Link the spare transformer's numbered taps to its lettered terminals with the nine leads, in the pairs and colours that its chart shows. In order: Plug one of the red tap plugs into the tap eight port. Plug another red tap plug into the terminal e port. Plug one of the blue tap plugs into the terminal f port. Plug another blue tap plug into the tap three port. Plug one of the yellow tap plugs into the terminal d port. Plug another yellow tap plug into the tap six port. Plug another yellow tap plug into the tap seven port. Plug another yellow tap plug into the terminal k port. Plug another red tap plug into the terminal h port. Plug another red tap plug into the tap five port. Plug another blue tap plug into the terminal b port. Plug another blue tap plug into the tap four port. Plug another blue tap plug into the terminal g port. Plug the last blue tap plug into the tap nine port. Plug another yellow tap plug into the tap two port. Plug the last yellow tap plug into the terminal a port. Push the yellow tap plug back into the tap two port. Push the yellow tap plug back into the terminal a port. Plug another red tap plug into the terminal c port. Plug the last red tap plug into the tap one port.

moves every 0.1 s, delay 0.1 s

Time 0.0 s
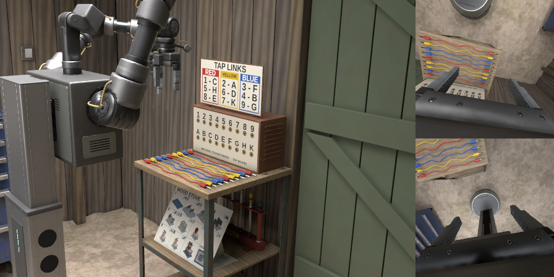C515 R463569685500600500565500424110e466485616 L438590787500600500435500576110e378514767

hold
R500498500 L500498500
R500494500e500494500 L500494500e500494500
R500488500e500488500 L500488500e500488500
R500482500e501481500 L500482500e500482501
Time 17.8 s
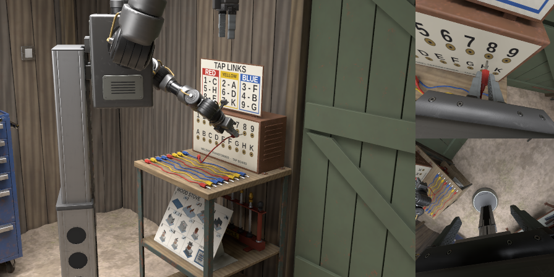C515 R516520637500600500520500402110e485436575 L535634769558564550566500425015e444571784

L507498505501501500500
L509499507
L512500510
L513500511
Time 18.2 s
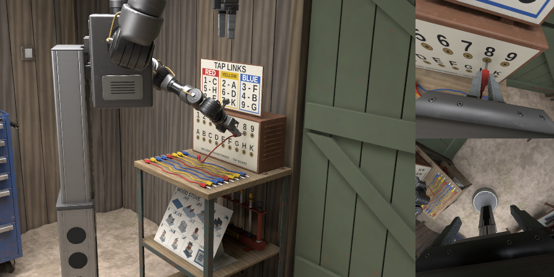C515 R515520637500600500520500402110e485436575 L538633772558564550565500424015e445571783

L513499511
L513499511500500499500
L514499512
L516499514501500498500
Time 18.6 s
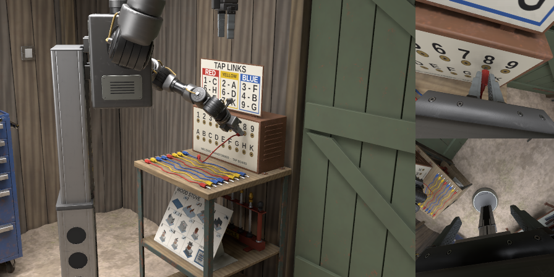C515 R514520636500600500521500402110e485436575 L541633774558564550565500424015e446572782

L516499514
hold
hold
hold
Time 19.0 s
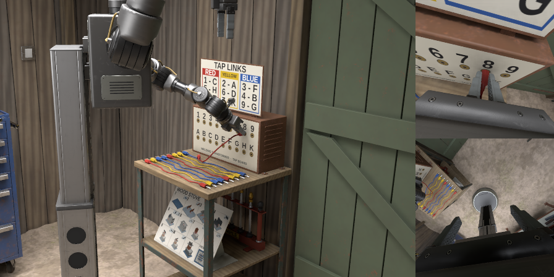C515 R515520636500600500520500402110e485436575 L543633776558564550565501424015e447572782

L510499509501499498500
L512499510
hold
L511499509
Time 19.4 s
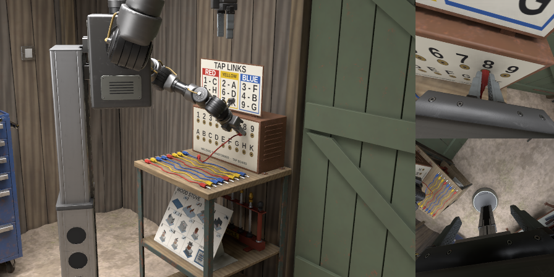C515 R514519636500600500520500402110e485436575 L543633776558564550565501424015e447572782

L506499505
L501499500500500499511
L500499499
hold
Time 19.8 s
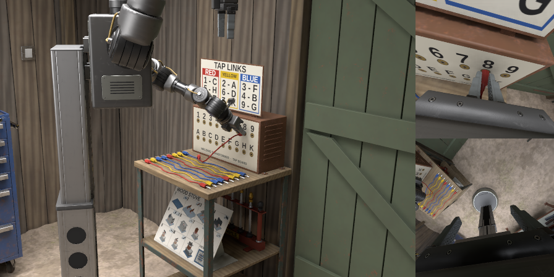C515 R516520637500600500520500402110e485436575 L543633776558564550565500424024e447571782

hold
L497497498
L490490492
L482482485
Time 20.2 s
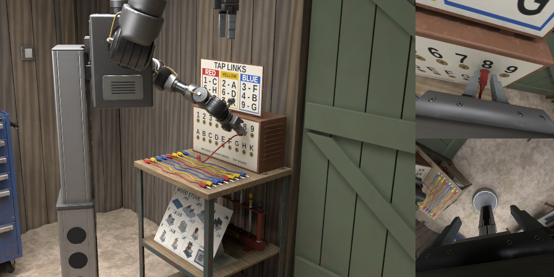C515 R515520636500600500520500402110e485436575 L542633775559564550565500424026e446571783

L474476480500499500500
L466476480500497500500
L457486489500493500500
L450500500500488500500
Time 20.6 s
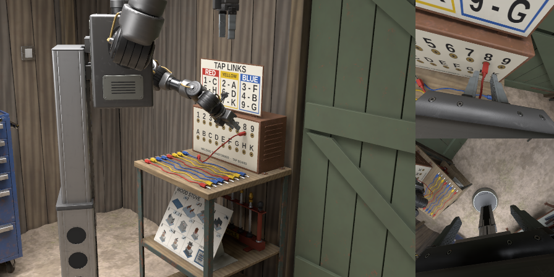C515 R516520637500600500520500402110e485436575 L531624768557564551567500426026e436574784

L448514511500485500500
L449521517500484500500
L450524519500483501500
L450526518500483501500
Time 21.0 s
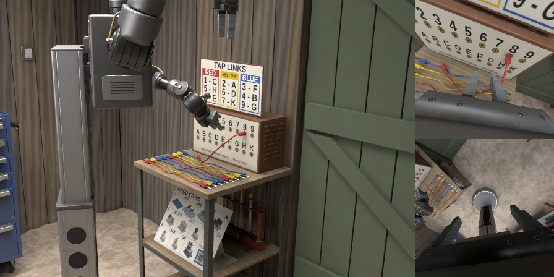C515 R515520637500600500520500402110e485436575 L510629772546564562580499441026e430569787

L452527520500482500500
L456528524500481500500
L469533531500479501500
L484536538500479501500
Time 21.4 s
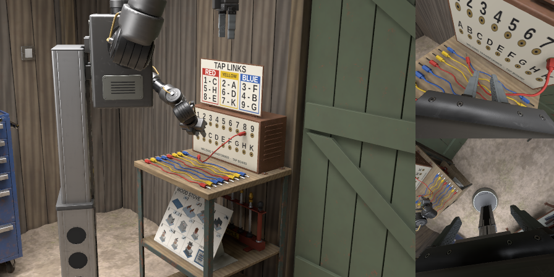C515 R515520637500600500520500402110e485436575 L491640781528564571593500463026e423571786

L499536542500479500500
L508535542500480500500
L510536536500484500500
L508535527500489500500
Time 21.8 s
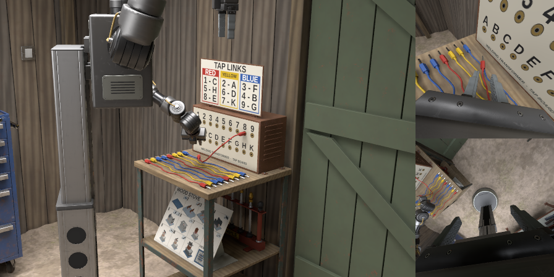C515 R515520637500600500520500402110e485436575 L491655798506564576600500492026e424583778

L506532518
L504527510
L502516504
hold
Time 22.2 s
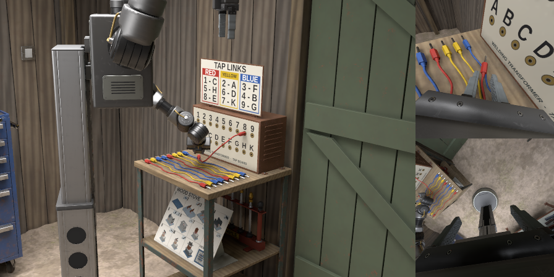C515 R515520637500600500520500402110e485436575 L493668805501564577600500499026e431587775

hold
hold
hold
L499500509500499500500
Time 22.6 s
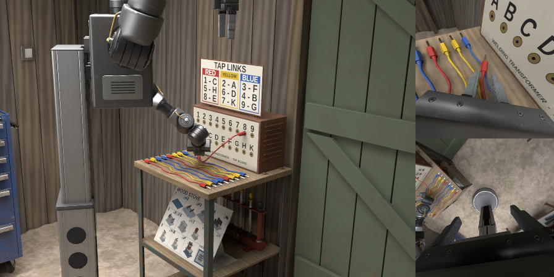C515 R515520637500600500520500402110e485436575 L493668805501564577600500498026e431587775

L499501518500498500500
L499505521
L499509517500499500500
L499513511500499500500
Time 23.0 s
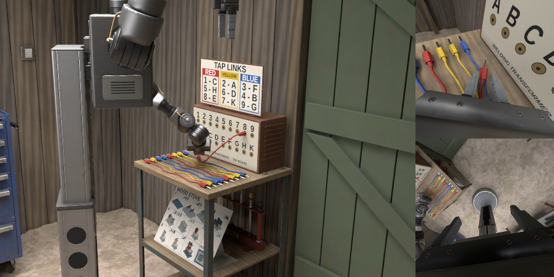C515 R515520637500600500520500402110e485436575 L492670812500564577600500500026e432587775

L500515505
L501510501
L500503500500500500474
hold
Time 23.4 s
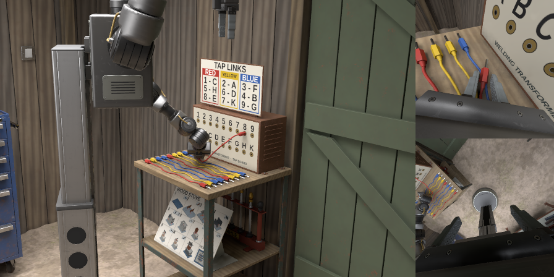C515 R516520637500600500520500402110e485436575 L493674814499564577600500501025e434588773

hold
hold
L500498500
L500487499
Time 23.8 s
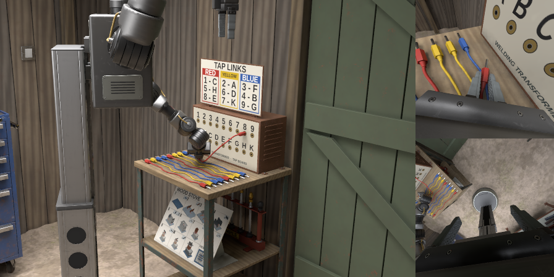C515 R515520637500600500520500402110e485436575 L492674814499564577600500501017e434588773

L500474498499502500500
L499467494497510501500
L497468488494519502500
L496470484492524503500
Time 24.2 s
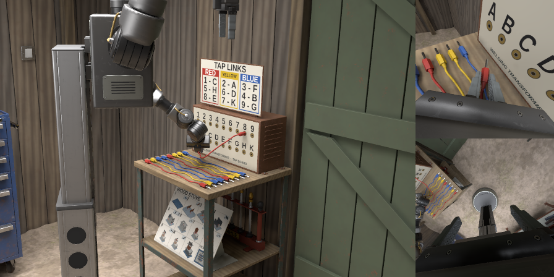C515 R516520637500600500520500402110e485436575 L492663811508567573599501488017e425581780

L497473483491527503500
L498475481491528503500
L498476479492528503500
L499474473494527501500
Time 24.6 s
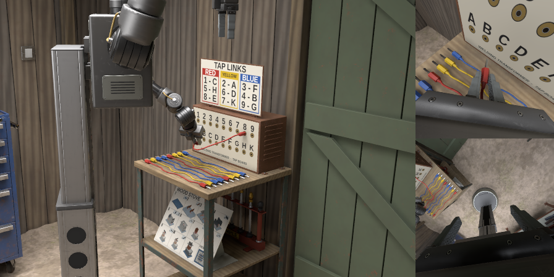C515 R515520637500600500520500402110e485436575 L491652804530576558588502452017e415564789

L502473467498526499500
L507479464503521495500e485489502
L513484464508515491500e484519490
L515491470509509490500e485539481
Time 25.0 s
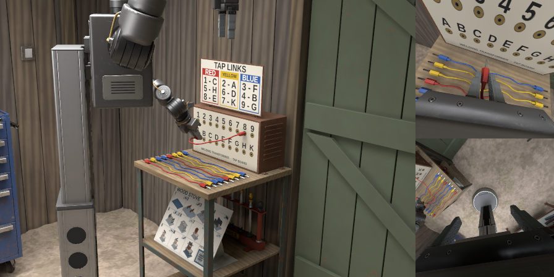C515 R515520637500600500520500402110e485436575 L494643790550572547569499428017e409558791

L520504489508505492500
L526518507505503495500
L529527517
L526528520
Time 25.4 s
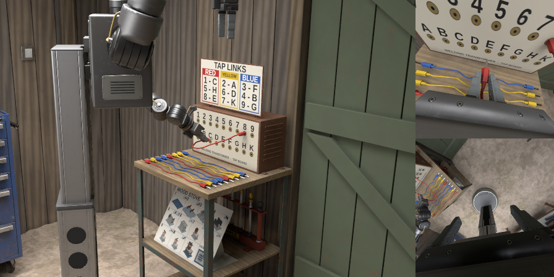C515 R515520637500600500520500402110e485436575 L503648789558564550565500424017e410572784

L522525519500500500500
L517519515
L509511508
hold
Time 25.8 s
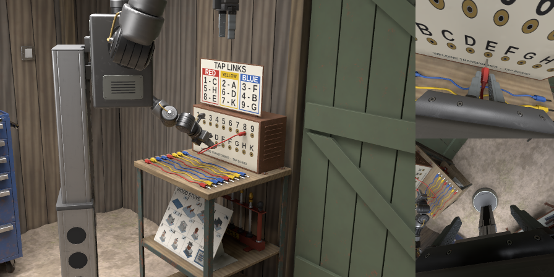C515 R515520637500600500520500402110e485436575 L510656796558564550565500424017e415578781

L500500500
hold
hold
hold
L503500502502501498500
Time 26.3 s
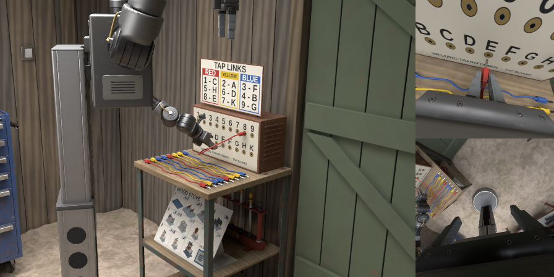C515 R515520637500600500520500402110e485436575 L510657796558564550565500424017e415578781

L505500504503501497500
L506500505502501497500
L508500506
L510500509
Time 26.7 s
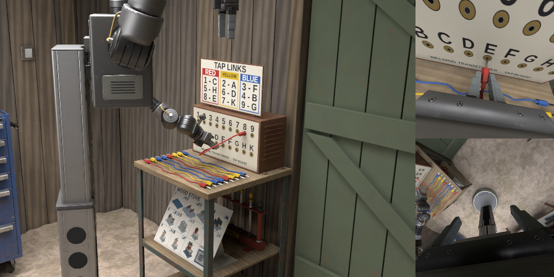C515 R515520637500600500520500402110e485436575 L513657798561561551564500423017e416580780

L513500511
L514499512501500500500
L514499512
L516498514501500498500
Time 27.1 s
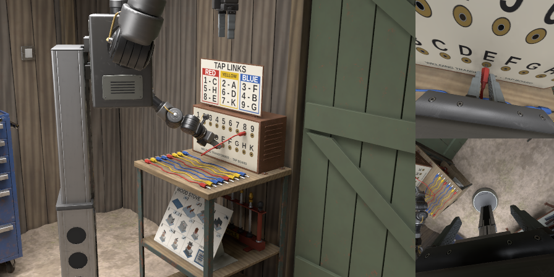C515 R515520636500600500521500402110e485436575 L517657801561561551564500423017e419581780

L518499516
L515500513
hold
L510499510502500498500
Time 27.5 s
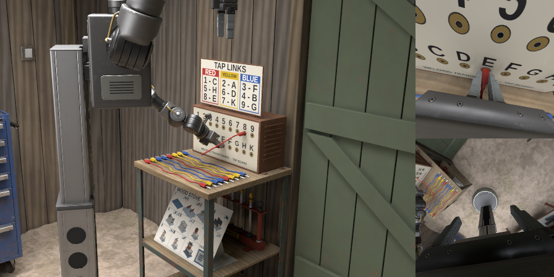C515 R514519636500600500521500402110e485436575 L519657803561561551564500423015e421581779

hold
hold
L504499504501500499500
L499500499500500499511
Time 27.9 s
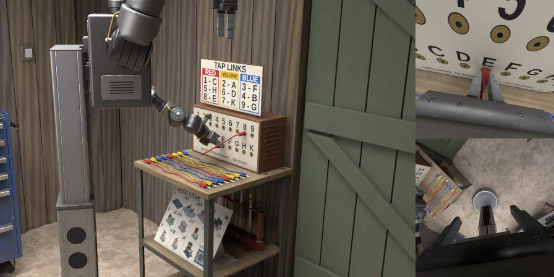C515 R515520636500600500520500402110e485436575 L519657803560561551564501423015e421581780

L498500498500500499500
hold
hold
L496497498
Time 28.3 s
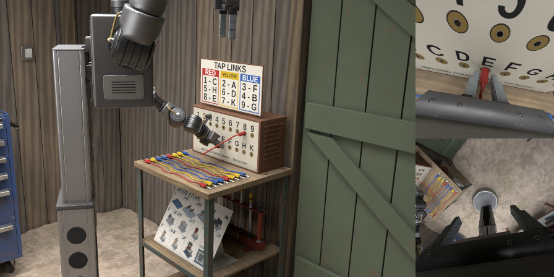C515 R516520637500600500520500402110e485436575 L519657802561561551564500423026e421581780

L489490492
L481482485
L475475478
L472471475
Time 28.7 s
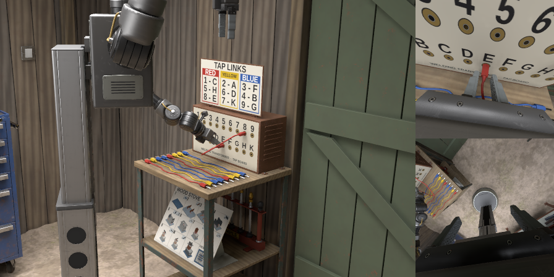C515 R516520637500600500520500402110e485436575 L512650797561561551564500423026e415575783

L469468473
L469468472
L471469470500501500500
L476471467500503500494
